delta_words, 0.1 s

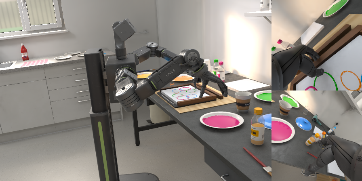R 294 393 1129, 0 100 0, 100 0 3, 81, tips 13 -10 103, 18 89 104, 3 90 105, -11 90 102, -24 88 86. L 395 584 1876, 0 100 0, -96 0 -27, 35, tips 12 -16 104, 19 -63 106, 6 -63 106, -9 -34 55, -18 -33 50. Base. Camera 645, -3 29 96, 100 9 0

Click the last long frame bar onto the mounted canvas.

R left 1 L right 30 up 8 away 7 cw 1 close 1t500500500i500500499m500500499r500500500l500500500 B500500500
